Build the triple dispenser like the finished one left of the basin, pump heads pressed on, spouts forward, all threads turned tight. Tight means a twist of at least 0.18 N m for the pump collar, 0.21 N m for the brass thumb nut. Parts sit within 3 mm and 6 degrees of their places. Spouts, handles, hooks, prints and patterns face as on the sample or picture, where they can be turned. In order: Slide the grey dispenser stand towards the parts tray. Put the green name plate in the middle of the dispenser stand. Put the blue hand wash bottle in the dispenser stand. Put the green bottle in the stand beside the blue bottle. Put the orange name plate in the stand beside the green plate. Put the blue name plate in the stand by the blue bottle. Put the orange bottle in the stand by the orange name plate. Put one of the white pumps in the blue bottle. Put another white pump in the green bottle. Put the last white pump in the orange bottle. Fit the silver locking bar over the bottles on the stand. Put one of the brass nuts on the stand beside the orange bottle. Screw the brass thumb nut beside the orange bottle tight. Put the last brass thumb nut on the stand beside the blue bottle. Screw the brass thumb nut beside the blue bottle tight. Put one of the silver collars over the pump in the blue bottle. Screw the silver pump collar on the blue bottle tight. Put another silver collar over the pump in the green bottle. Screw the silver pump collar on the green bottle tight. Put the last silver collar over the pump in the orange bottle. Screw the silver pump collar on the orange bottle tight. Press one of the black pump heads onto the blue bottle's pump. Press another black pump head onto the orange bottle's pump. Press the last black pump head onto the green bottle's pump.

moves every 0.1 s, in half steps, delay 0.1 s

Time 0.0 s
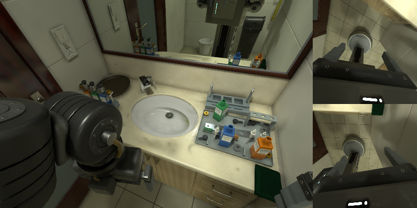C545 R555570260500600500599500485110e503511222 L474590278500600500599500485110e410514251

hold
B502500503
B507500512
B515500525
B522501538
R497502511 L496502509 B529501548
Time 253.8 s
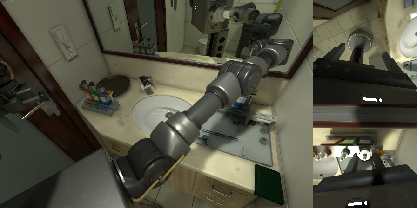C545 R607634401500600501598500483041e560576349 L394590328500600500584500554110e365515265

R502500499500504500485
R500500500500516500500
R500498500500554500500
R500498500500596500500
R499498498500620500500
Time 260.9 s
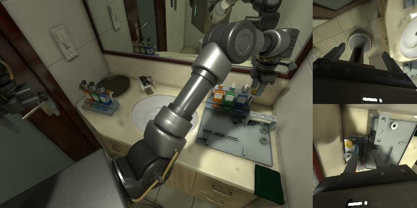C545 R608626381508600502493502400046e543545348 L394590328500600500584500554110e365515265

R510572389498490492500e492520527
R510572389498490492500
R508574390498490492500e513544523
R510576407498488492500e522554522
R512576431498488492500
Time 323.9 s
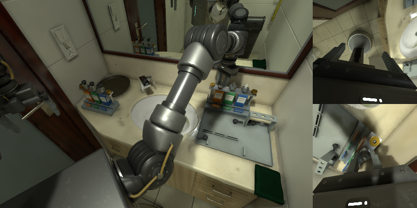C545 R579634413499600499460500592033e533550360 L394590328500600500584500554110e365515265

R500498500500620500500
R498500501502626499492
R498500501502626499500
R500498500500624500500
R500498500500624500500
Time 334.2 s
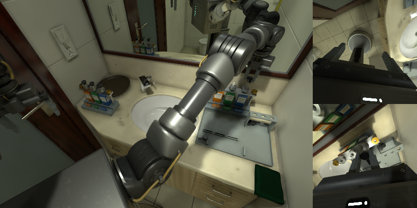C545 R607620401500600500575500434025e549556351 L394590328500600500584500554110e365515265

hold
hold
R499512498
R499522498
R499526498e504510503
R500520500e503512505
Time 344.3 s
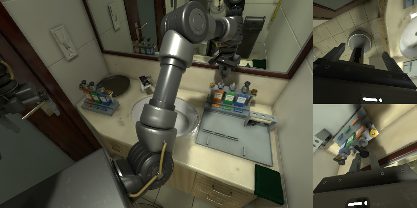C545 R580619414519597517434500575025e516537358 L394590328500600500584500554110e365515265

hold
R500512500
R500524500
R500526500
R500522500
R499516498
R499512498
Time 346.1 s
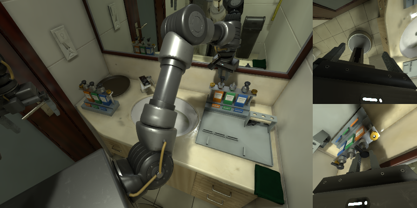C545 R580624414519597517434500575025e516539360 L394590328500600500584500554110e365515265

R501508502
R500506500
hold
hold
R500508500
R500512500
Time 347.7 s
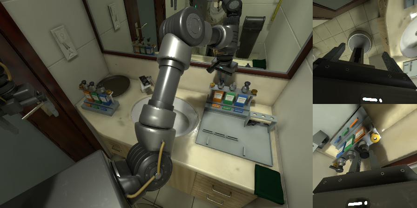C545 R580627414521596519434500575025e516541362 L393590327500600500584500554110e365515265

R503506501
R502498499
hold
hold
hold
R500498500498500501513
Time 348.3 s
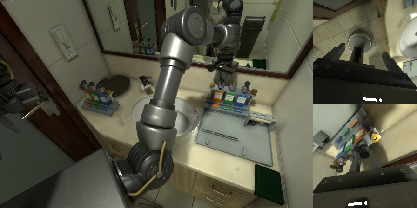C545 R580627414519596518434500575025e516540361 L394590328500600500584500554110e365515265

hold
R500500500500500500500
R499500498
R496492497
R495480496
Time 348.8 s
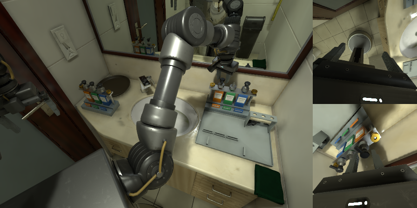C545 R580627414519597517434500575038e517540362 L394590328500600500584500554110e365515265

R493462492
R493444488
R494440485
R497450486
R498470492
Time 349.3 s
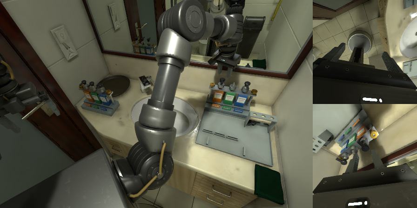C545 R579615411519597517434500575038e514535358 L394590328500600500584500554110e365515265

R501488497
hold
hold
hold
B500500499
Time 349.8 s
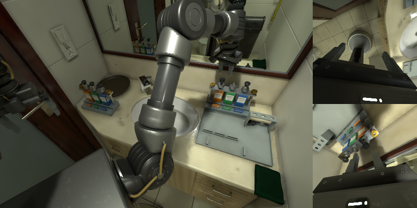C545 R579613410519597517434500575038e514533356 L394590328500600500584500554110e365515265

B503500490
B509500473
R502502499 B515499454
R503504501 L503502505 B519499442
B521499439
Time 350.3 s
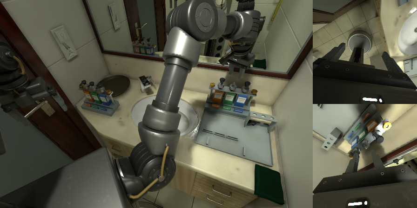C545 R592613400521597515442500581038e520533353 L400590336500600500589500546110e365515273

R502500499 B519499443
B516499452
B510500470
R497498499
R495498503 L496500497
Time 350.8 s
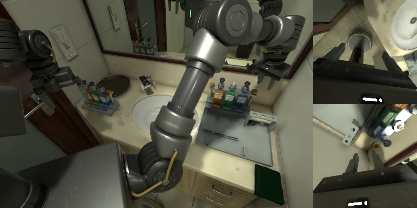C545 R612613380523597512456500590038e535533344 L413590349500600500595500530110e368515295

hold
hold
L500500500
hold
hold
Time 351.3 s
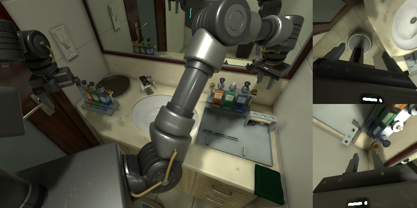C545 R611613381523597512456500590038e535533345 L412590348500600500595500531110e367515295

hold
hold
hold
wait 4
R503518498495494503500
R509540495490484506500
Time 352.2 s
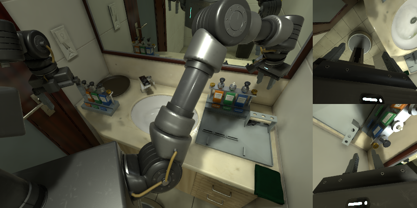C545 R611613381523597512456500590038e535533345 L412590348500600500595500531110e367515295

R516574491482472512500
R524602489476462518500
R527624487471456523500
R527628487473452526500
R523618487476452527500
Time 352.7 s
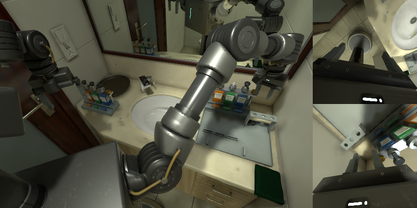C545 R616633379510600499434507575038e549549349 L412590348500600500595500531110e367515295

R517602486481454527500
R510574485485464522500
R503550489491474516500
R499526494496486509500
R496514497497494504500
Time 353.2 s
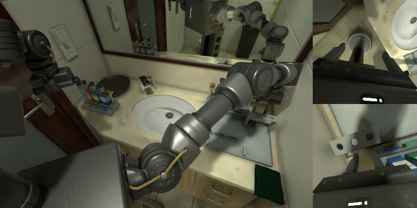C545 R620656376492598483411501546038e567576346 L412590348500600500595500531110e367515295

R498506501
hold
R500502500
hold
hold
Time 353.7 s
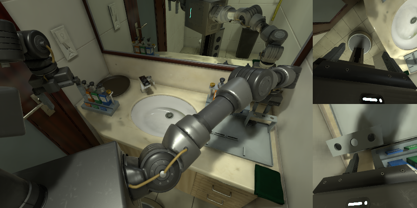C545 R620658375491598481410500544038e568579345 L412590348500600500595500531110e367515295

hold
R495508496498502501497
R490522490495502503500
R488534486493502504500
R487540484495502503500
R491534487497502502500
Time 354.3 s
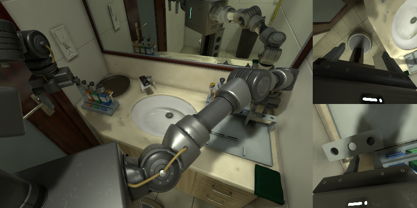C545 R618662374489597478411500545035e568581346 L412590348500600500595500531110e367515295

R494524490
R497514495
R498508497
R499504498
R499504498
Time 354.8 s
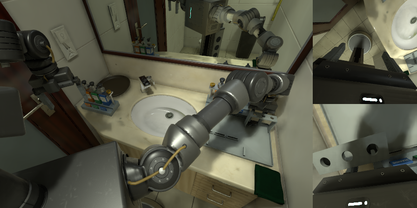C545 R616668372488597477411500546035e567583347 L412590348500600500595500531110e367515295

hold
hold
hold
R500498500500500500483
hold
hold
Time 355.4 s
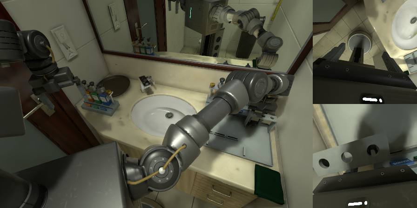C545 R616669371488597477411500546030e567583348 L412590348500600500595500531110e367515295

hold
hold
R498500501500500500492
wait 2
R503494501502500499500
R508482507
R518466515505500497500
R525452525512500493500
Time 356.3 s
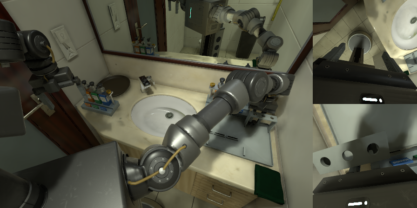C545 R617668372489597478411500546025e568583347 L412590348500600500595500531110e367515295

R529434532517500490500
R529414536521500488500
R520398528519500489500
R504390507
R480412477505498497500
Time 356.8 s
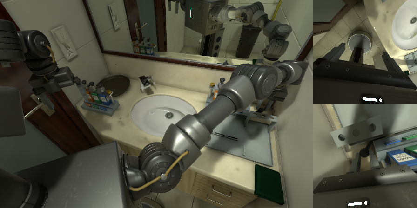C545 R624650380496600492411500546025e568574343 L412590348500600500595500531110e367515295

R457448446507498496500
R437476423505500497500e415408540
R427488413497502502500
R426502411486502508500
R430524411474502515500
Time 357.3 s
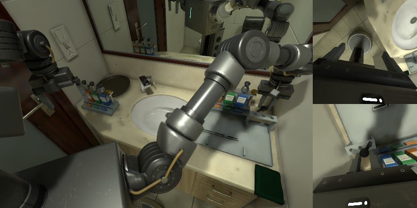C545 R613636366499600496411501545025e552552348 L412590348500600500595500531110e367515295

R444550428472500515500
R464584456479500512500
R485604481488500507500
R496606493493500504500
R499590498
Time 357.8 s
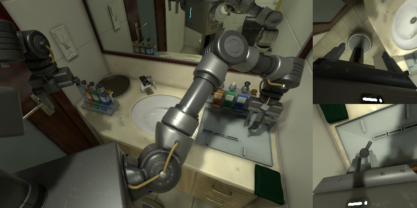C545 R601651351490597479411500546025e548559358 L412590348500600500595500531110e367515295

R499564498498500501500
R499538498
R499522498
R500512500
R500506500
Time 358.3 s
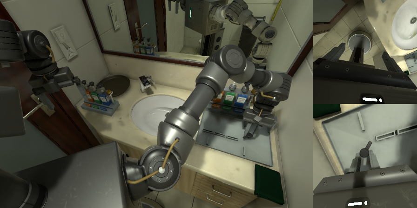C545 R601666351488597477411500546025e551570360 L412590348500600500595500531110e367515295

R500504500
hold
hold
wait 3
R498502501
R498506501
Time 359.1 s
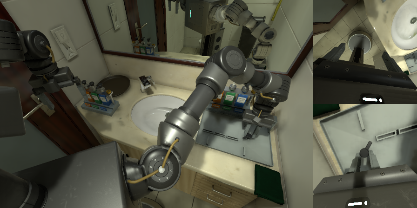C545 R601667351488597477411500546025e551570360 L412590348500600500595500531110e367515295

R500508500
R502510499
R499510498
R500500500
hold
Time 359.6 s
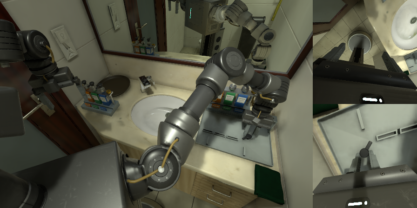C545 R601669351489597477411500546025e551571361 L412590348500600500595500531110e367515295

R500500500
hold
hold
hold
R499500498500500500514
hold
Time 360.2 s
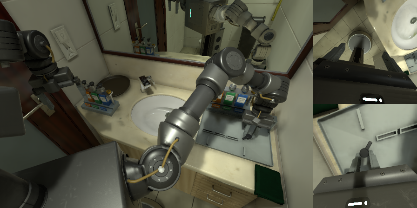C545 R601669351488597477411500546025e551571361 L412590348500600500595500531110e367515295

hold
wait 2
R501492502501494502500
R502482503502484503500
R503474505507462505500
R500468504515436510500
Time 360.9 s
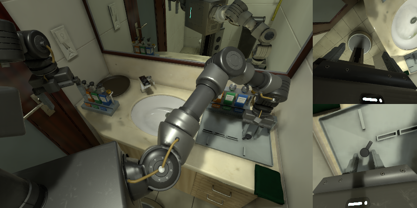C545 R601668351488597477409499542039e551571360 L412590348500600500595500531110e367515295

R498470501517414514500
R499478498518402513500
R501486497518396513500
R498486497517394511500e489500509
R497484495516392509500e489488504
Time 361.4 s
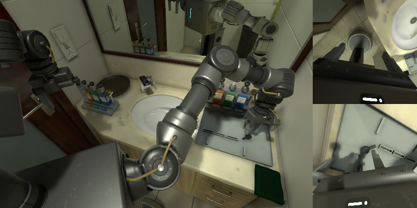C545 R601661352493599484405488470039e547572364 L412590348500600500595500531110e367515295

R496482493516394507500e490478499
R497484495515394506500e493484499
R496488497514394504500e493486499
R498494497513396502500e494494501
R498500497512400500500e498490497
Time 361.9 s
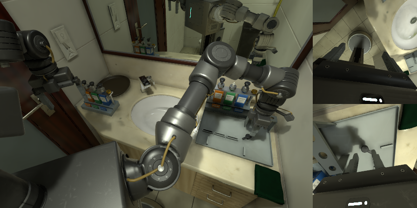C545 R601658351497600494470493405039e544568365 L412590348500600500595500531110e367515295

R498504497508416498500
R499508498506436499500
R499510498503462498500
R500510500502482499500
R500508500
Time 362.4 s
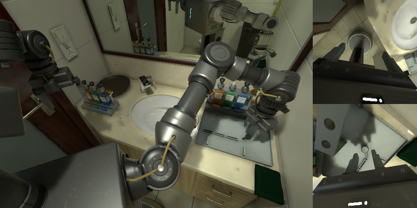C545 R600659350500600500533500406039e544569365 L412590348500600500595500531110e367515295

R500504500500498500500
R499502498
hold
R500500500
hold
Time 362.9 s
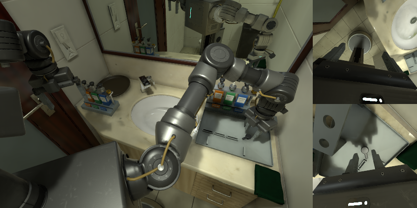C545 R600660350501600500536500407039e544570365 L412590348500600500595500531110e367515295

hold
R500514500
R500528500e506508499
R500538500e509516500
R500540500
